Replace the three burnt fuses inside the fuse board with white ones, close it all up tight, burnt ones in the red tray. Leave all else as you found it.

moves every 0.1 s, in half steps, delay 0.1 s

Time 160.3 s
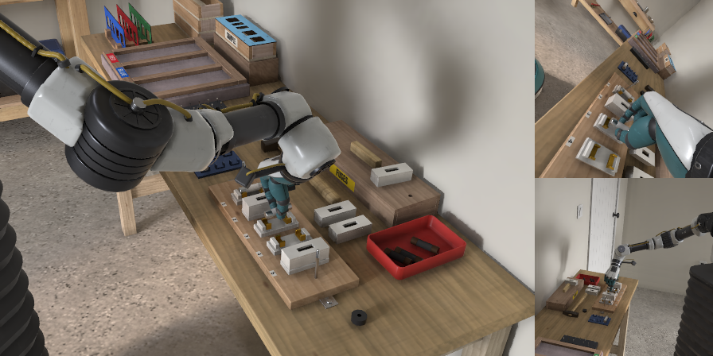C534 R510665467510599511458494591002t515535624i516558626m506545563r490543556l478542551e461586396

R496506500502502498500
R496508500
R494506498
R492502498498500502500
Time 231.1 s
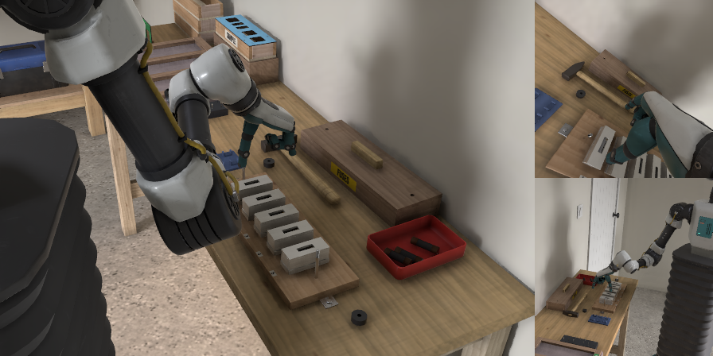C534 R514653498498600500590502544063t514494624i515600625m507543574r490540566l479539559e488615407

R600492543
R600492543502496498500
R598494541502496498500
R594494537502496498500
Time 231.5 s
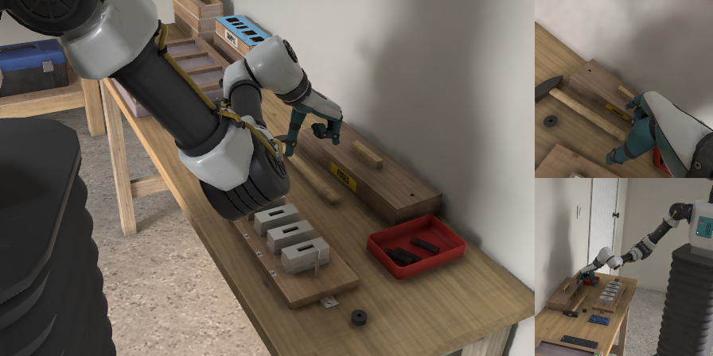C534 R534652506498600500589502546063t514494624i515600625m507543574r490540566l479539559e499607416

R578494532
R555494523502498498500
R529496511
R508498504
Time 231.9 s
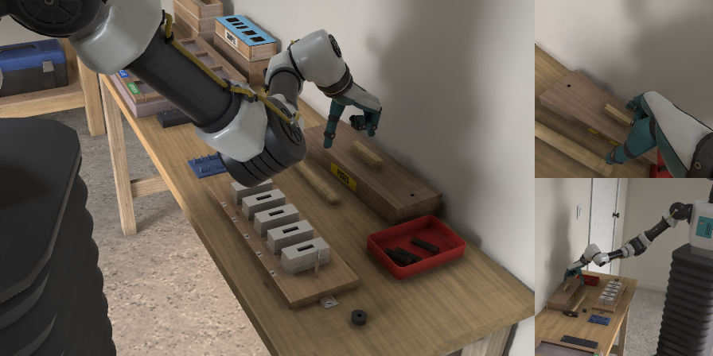C534 R549652512499600500588501548063t514494624i515600625m507543574r490540566l479539559e501602423

R500496500
R498496498500500498500
hold
hold
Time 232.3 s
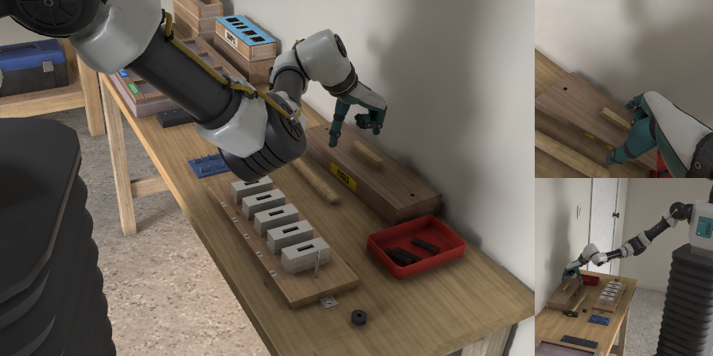C534 R550652513500600500588500548063t514494624i515600625m507543574r490540566l479539559e501602423

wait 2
Ri502501500m499500505
Rt501498500i504503500m499505523
Rt501496499i507505499m498527543
Rt500495499i507505499m499552543
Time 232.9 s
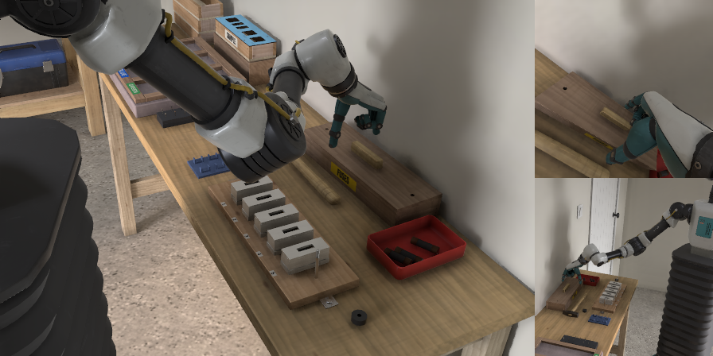C534 R550652513500600500588500548066t515492624i518602625m506545590r490540566l479539559e501602423

Rt500496499m500550525
Rm503537507
Rm502517500
hold
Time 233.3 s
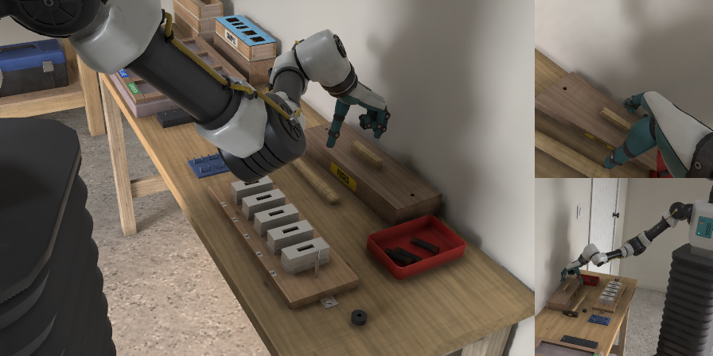C534 R550652513500600500588500548096t515488623i524606624m506602626r490540566l479539559e501602423

Rt500505501i500495501m500494499
Rt500511501i500488501m500488500
Rt500515501i500486501m500488500
Rt500513500i500489500m500488500
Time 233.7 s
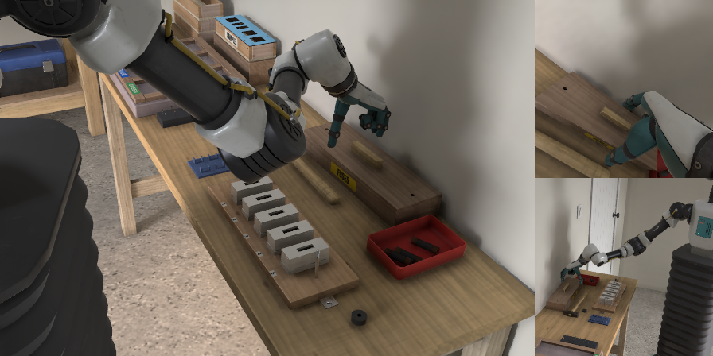C534 R550652513500600500588500548085t515496624i524596626m506596625r490540566l479539559e501602423

Rt500512500i500489500m500488500
Rt500513500i500489500m500488500
Rt500513500i500489500m500488500
Rt500511500i500489500m500489500
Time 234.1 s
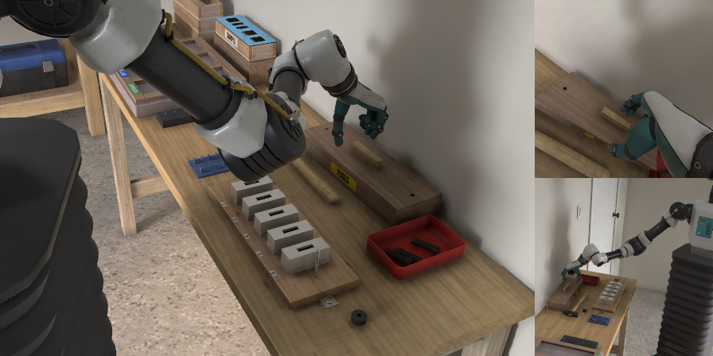C534 R550652513500600500588500548054t515513624i524582626m506581625r490540566l479539559e501602423

Rt501512498i500493499m500493498
Rt500501500i500496500m500497500
Rt500507499i500494499m500495499
Rt502525493i499485497m500486497r500500498l500500498
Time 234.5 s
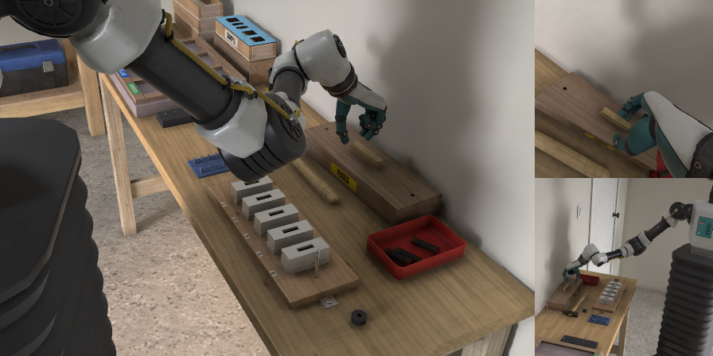C534 R550652513500600500588500548035t515522624i524573625m506572625r490540566l479539559e501602423

Rt500508499i500496500m500497500r500499500l500501500
R502500502t499490502i500506501m500506502r500500501l500500501
R510506505
R519512511
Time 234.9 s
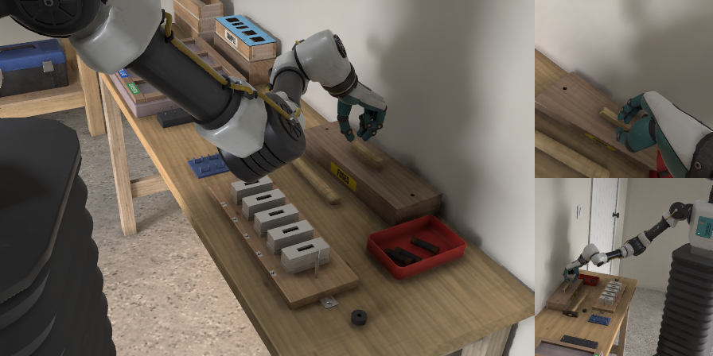C534 R550652513500600500588500548027t515528623i523570625m506570625r490540566l479539559e500602425

R527518515m500501500
R525526513500498498500t500499500
R518530509
R508530504
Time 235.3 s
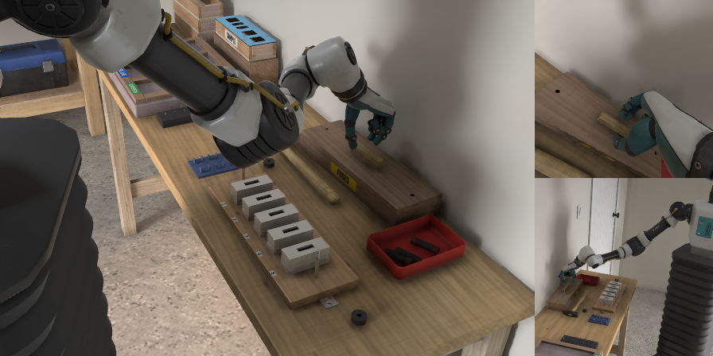C534 R556659516500600500587500548036t515521624i523573625m506572625r490540566l479539560e498600432

R502526500
R498518496
R498506496
R498500498
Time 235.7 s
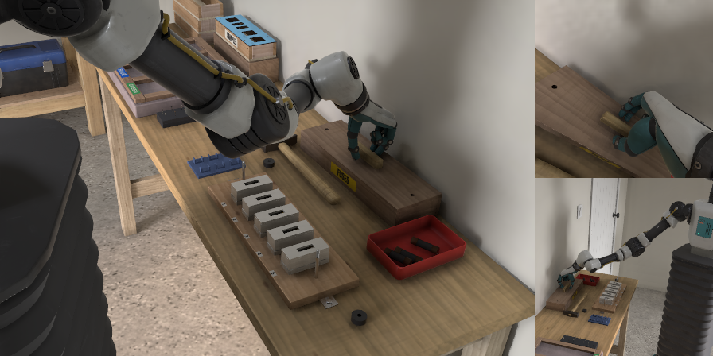C534 R557663516500600500587500548036t515521624i523573625m506572625r490540566l479539560e496600434

hold
hold
hold
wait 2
R498494494
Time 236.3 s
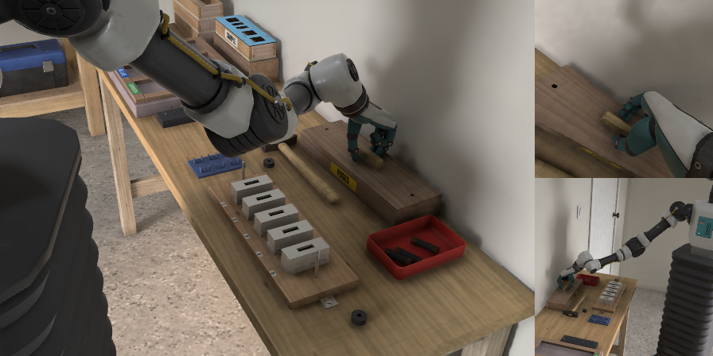C534 R557664516500600500587500548036t515521624i523573625m506572625r490540566l479539560e496600435

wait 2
R498496498
hold
Rt500506500i500495500m500494500
Rt500512500i500489500m500488500
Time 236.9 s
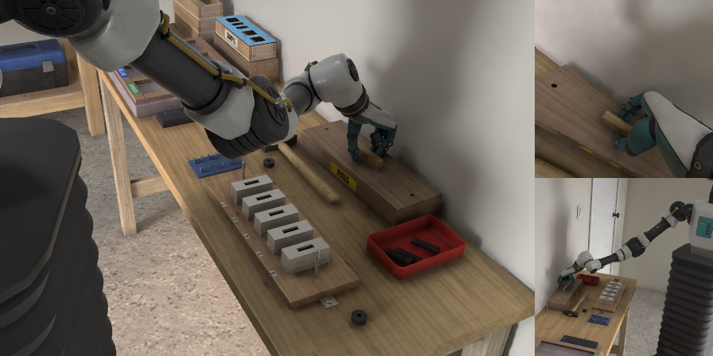C534 R557664516500600500588500548034t515522624i523571625m506571625r490540566l479539560e496600434

Rt500512500i500489500m500488500
Rt501506499i500497500m500497499
Rt503522491i499490496m499490494r500500498l500500498
Rt505536481i497483492m499483490r500500497l501500497
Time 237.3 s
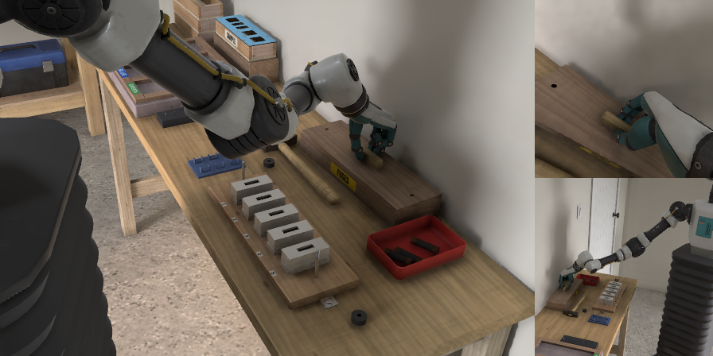C534 R557664516500600500588500548016t515532624i523563625m506563625r490540566l479539560e496600434

Rt507544473i497477490m499477488r500500497
Rt508546469i496475488m499475486r500500497l501501497
R498492498t508547467i495473487m499473485r500500497
R498482498t506545471i492475489m500476487r500500497l500500498
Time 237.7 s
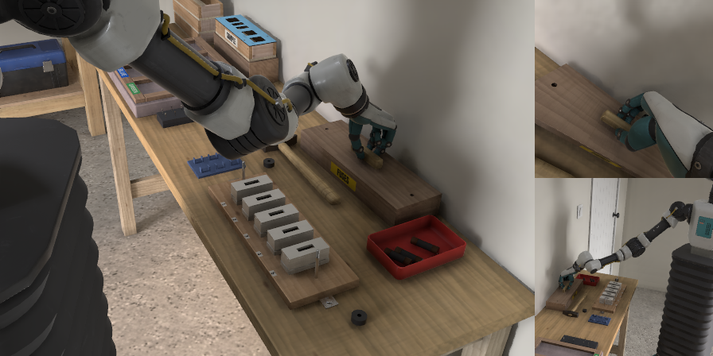C534 R557664516500600500588500548011t516535623i528561624m505561624r490540562l479540556e496600434

R498470498t505541476i493478491m500478489r500500497l500500498
R496452494t504536481i496479491m500480490l500500498
R491440490t503531485i498482493m500483492r500501497l500501498
R483440481t501527488i500483494m500486494l500501498
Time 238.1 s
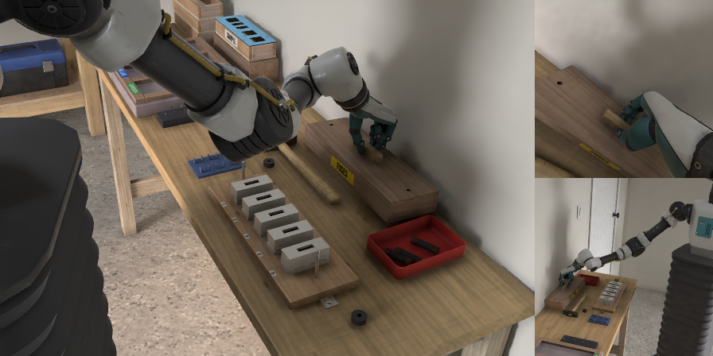C534 R556656515500600500588500548012t517535623i523562625m507561625r490540558l479540553e499600430

R470450470t499524490i498486495m498488495
R458464456498502500500t500522491i499488495r499501499l500501499
R451472450t500521492i499488496m500489495
R449478447t501522491r500501499
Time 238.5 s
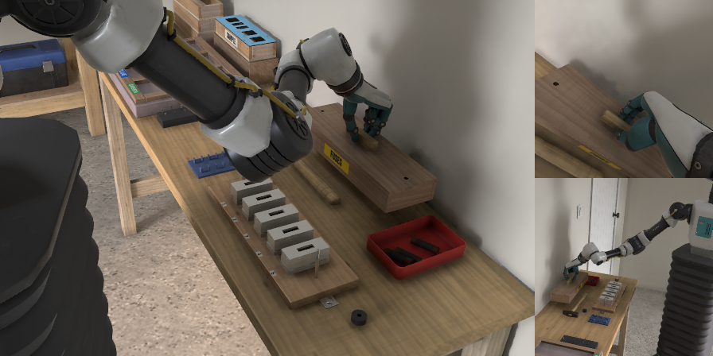C534 R548649508501600500588499548012t515534624i523561625m506561625r490542557l478541551e505602417

R449476447498502500500t501525489i499487495m500487494r500502499
R449478449
R449478449498502500500
R449478447t502526489i497488496
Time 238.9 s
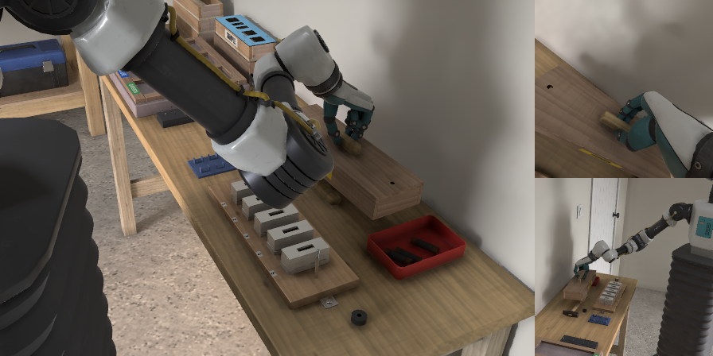C534 R539645498501600499588499547012t515534623i524561625m507561625r490543556l478542551e510600404

R449476449498502500500
R449478449
R447482449496502500500
R447486449
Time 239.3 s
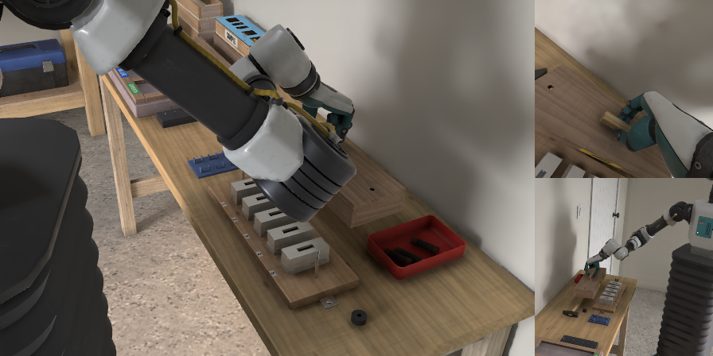C534 R529642487502600498589499546012t515534623i523561625m507561625r490543556l478542551e514597394

R447488449t502525490
R449492449498502500500
R447496447
R449504453498502500500
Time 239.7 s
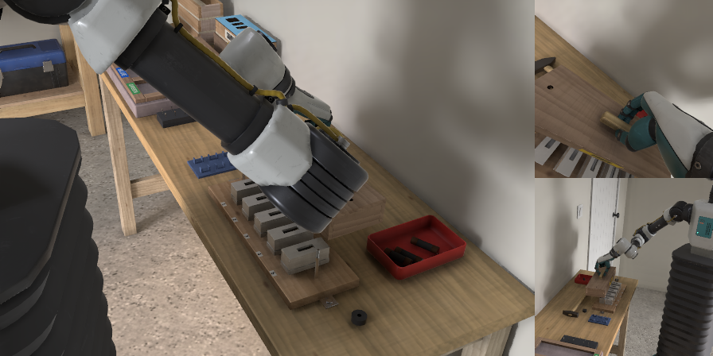C534 R517640474502600497590500544012t514534624i523561625m507561625r490543556l478542551e514597386

R456510458t502524490i499489496m498488494
R466524470
R479536483498500498500
R488536495
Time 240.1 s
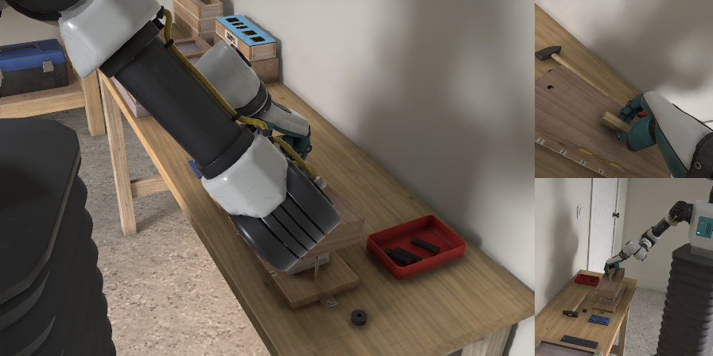C534 R510645467502600496590500544012t514534624i523561625m505561625r490543556l478542551e502606380

R494526500498500500500
Rt503525490m500487494
R498500500
hold
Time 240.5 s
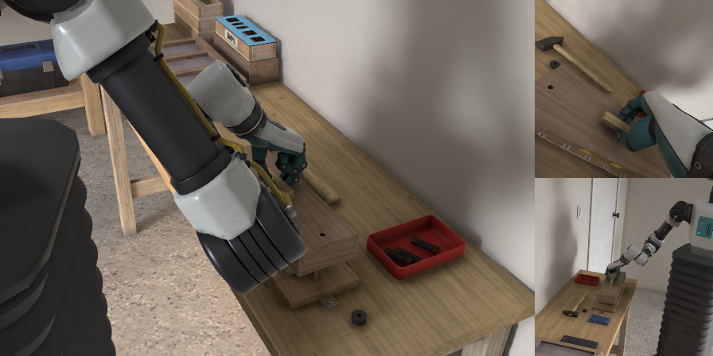C534 R509649467502600495590500544012t514534624i523561625m506561625r490543556l478542551e499608379

hold
hold
hold
R498496504
R498498506
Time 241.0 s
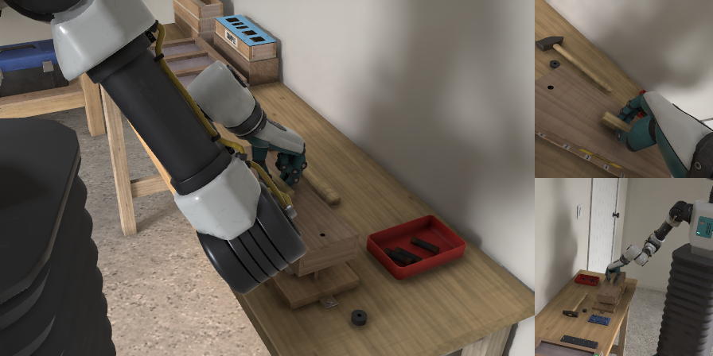C534 R510650467502600495590500544012t514534624i523561625m506561625r490543556l478542551e499608379

hold
hold
hold
R496498502500500498500
R496502502
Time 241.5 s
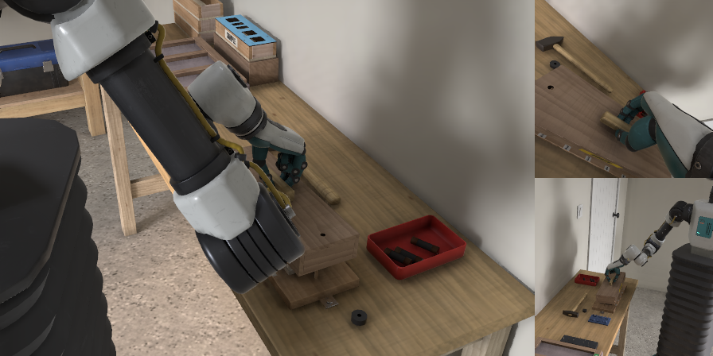C534 R510650468502600495590500544012t514534624i523561625m506561625r490543556l478542551e497609379

R498508502502502496500
R498512502502502494500
R496510500500502494500
R496504500500502496500
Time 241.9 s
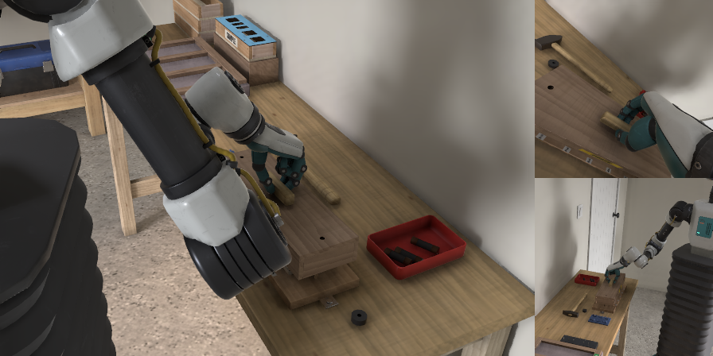C534 R509653468506600496590497543012t514534624i523561625m506561625r490543556l478542551e492612379

R498500500
hold
Rt502524491
hold
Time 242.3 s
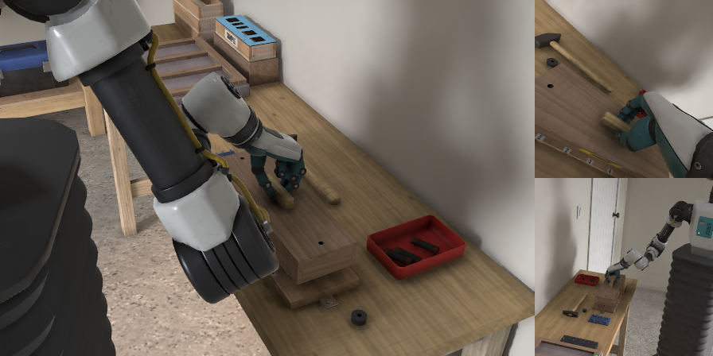C534 R510653468506600496591496542012t514534624i523561625m506561625r490543556l478542551e492613379

hold
R498496500500502500500
R498498498500506500500t503523491m500488494
R498496500500508500500
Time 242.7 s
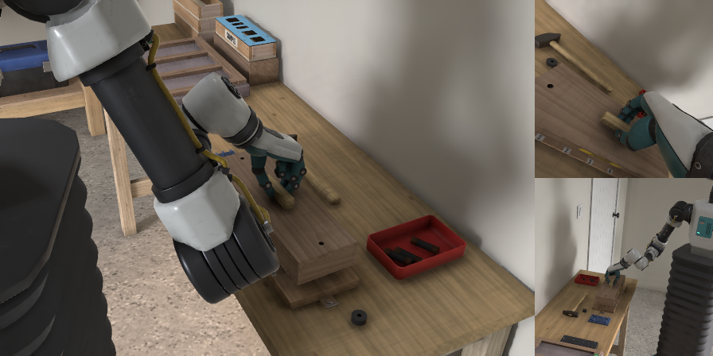C534 R510654468506600496591496541012t514534624i523561625m506561625r490543556l478542551e491613379

R498496500500508500500
R498496502500506498500t502522491i498490496
R498496502500506498500m498489495
hold
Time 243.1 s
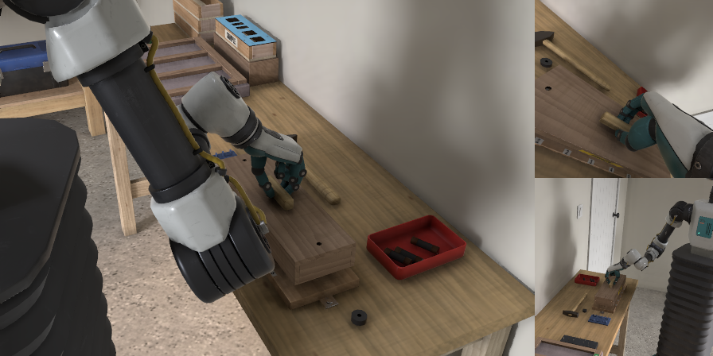C534 R510654468506600496593496536012t514533624i523560625m507561625r490543556l478542551e489614381

Rt503523491m499488494
Rt504525490i499489496m500487494
Rt504526489m499486493
hold
R498498500500496502500
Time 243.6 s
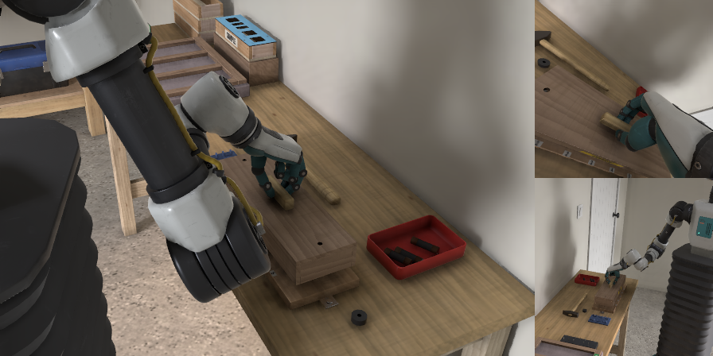C534 R510654468506600496593496536012t514534624i524560625m506562625r490543556l478542551e489614381

R498500498502492502500
R500504498506490502500
R502506498506492502500
R498504498504494502500
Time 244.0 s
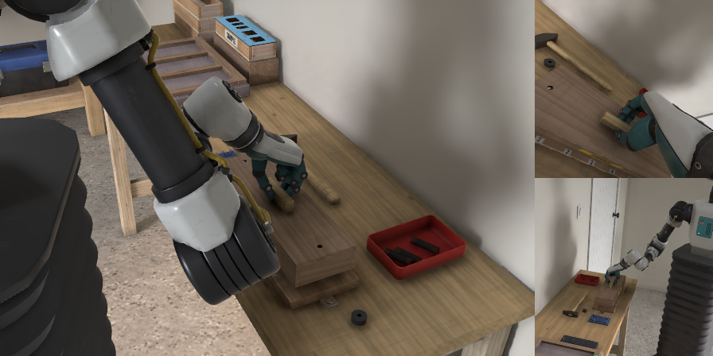C534 R510655468505600499591496541012t515534624i524561625m505561625r490543556l478542551e493612377

R496502496502498502500
R498502498
Rt503526489i498487495m500487494
hold
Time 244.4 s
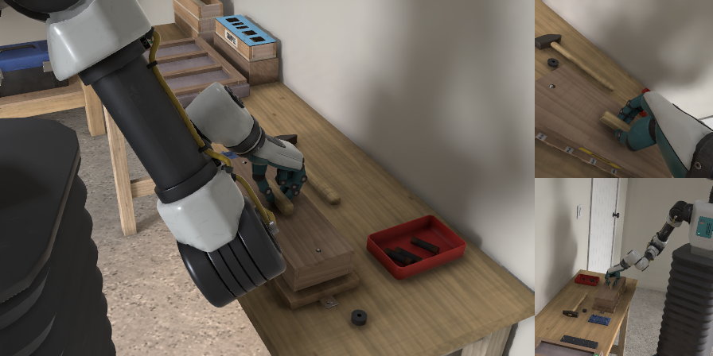C534 R510656467504600500591497542012t515534624i524561625m505561625r490543556l478542551e493611376

R498496500
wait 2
R498498502
R498502502
R498506502
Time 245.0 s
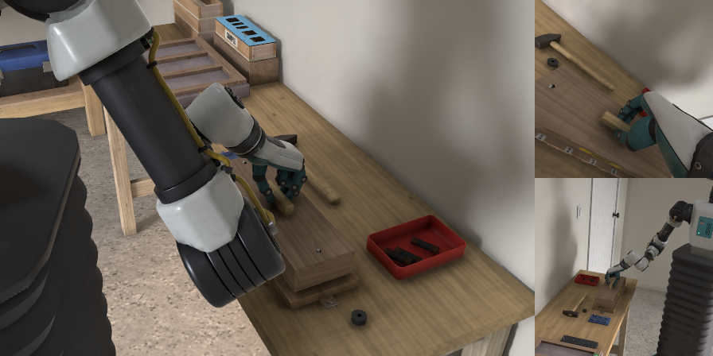C534 R510657467504600500591497542012t515534624i524561625m506561625r490543556l478542551e493611376

R496508502
R496506502
R496504502
hold
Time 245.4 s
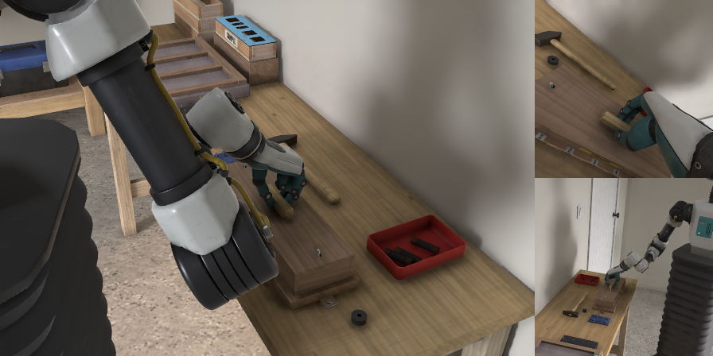C534 R510659468504600500591496542012t515534624i524561625m506561625r490543556l478542551e491612376

hold
R498502502t501513496i499494498m500493498
Rt500499500i500499500m500499500
Rt500498500i500502500m500502500
Rt500496500i500504500m500504500
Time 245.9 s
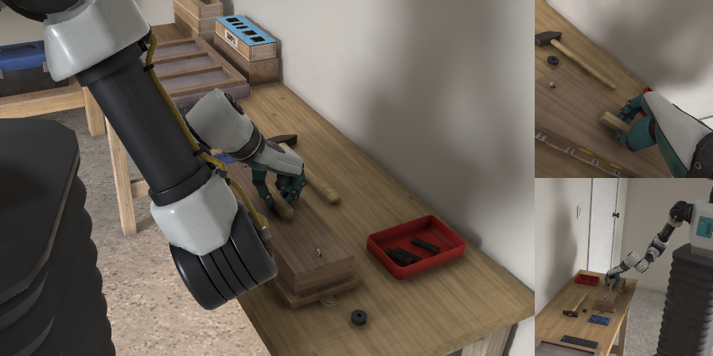C534 R510659468504600500591497542017t515531624i524563625m506563625r490543556l478542551e491612376

Rt500490500i500511500m500511500r500499502l500499501
R498498500t500489500r500500504l500499503
Ri500506500m500506500r500499504l500499503
Rt501495500m500501500r500497504l501498504
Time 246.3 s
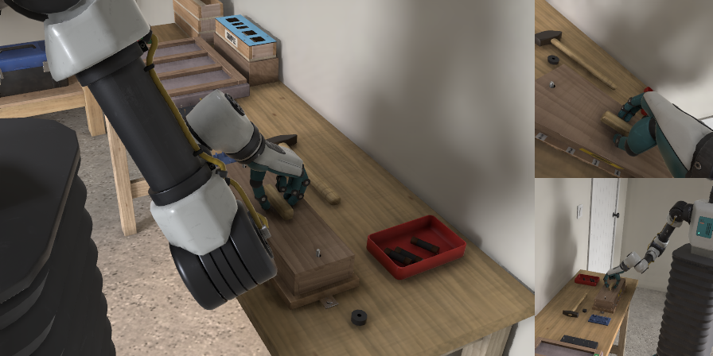C534 R510659468504600500591497542037t515521624i524572625m506573625r490542560l478540554e491612376

R498492500r500497504l501499505
R498480500t500501501r500499505
R496466506
R497454516t500502500r500500502l500500502
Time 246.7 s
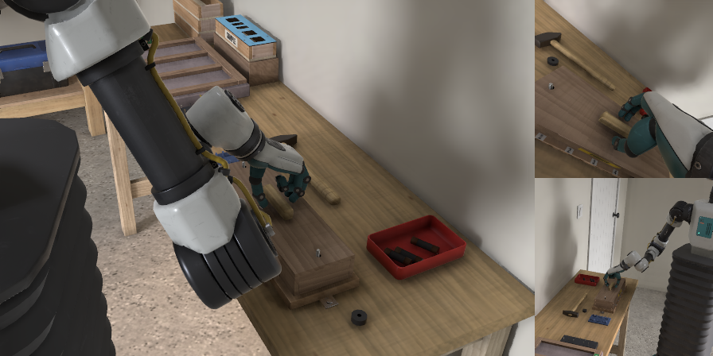C534 R510655468504600500591497542037t515521625i524572625m506572625r490540565l479539559e493611377

R496456538r500500501
R493470566
R491486589500500502500
R489496605500498502500
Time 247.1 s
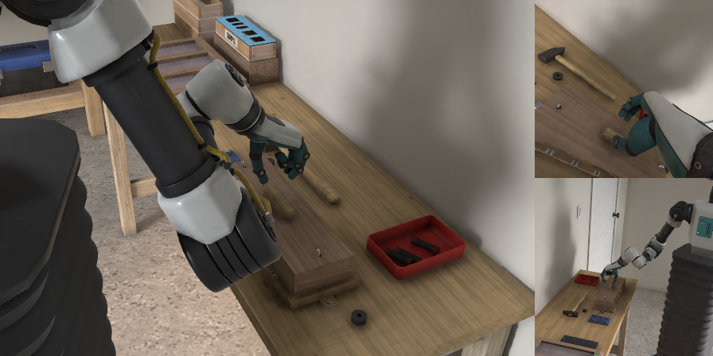C534 R509650483503600500591497542036t515522624i524572625m506572625r490540566l478539560e490615390

R490504613
R490510613
R490512611502500502500
R490512611502498502500
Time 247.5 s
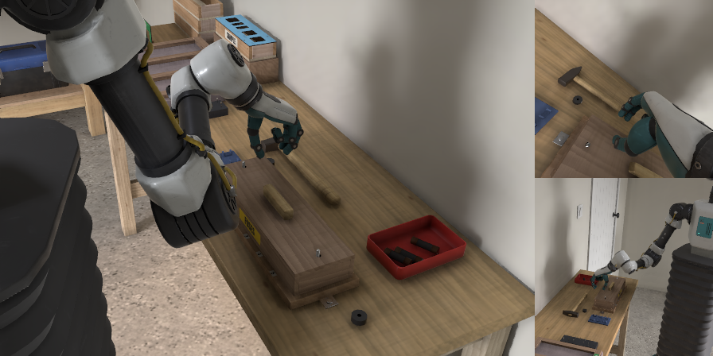C534 R507653507501600500590499543036t515522624i524572625m506572625r490540566l478539560e477618414

R491516605
R491522597502500500500
R492530577502500502500
R495542550
